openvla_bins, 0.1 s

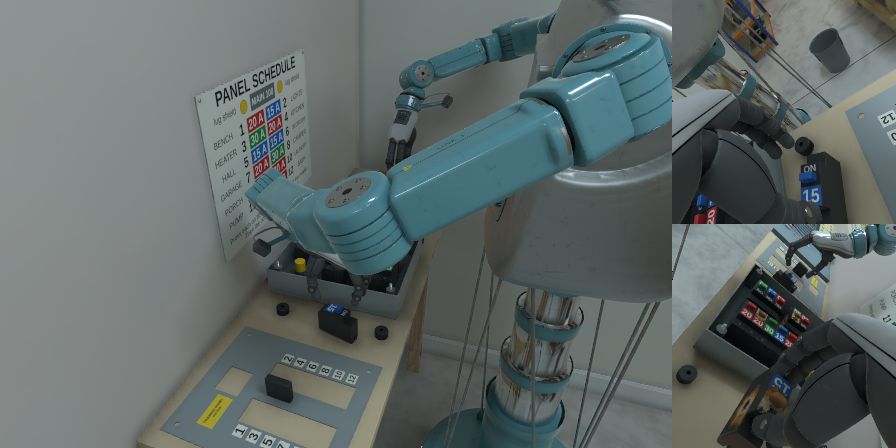R 162 -142 1134, 2 86 51, -50 45 -74, 37, tips 16 21 124, 24 73 125, 6 73 125. L 0 130 836, 3 86 51, -99 -3 11, 55, tips 15 -12 124, 24 -82 126, 6 -82 125. Base. Camera 631, -3 -86 -51

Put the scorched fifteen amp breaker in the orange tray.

137 119 142 128 131 129 60 128 128 128 128 128 128 128 128 128 128 128 128 129 150 141 147 128 128 128 128 128 128 128 128 128 128 128 128
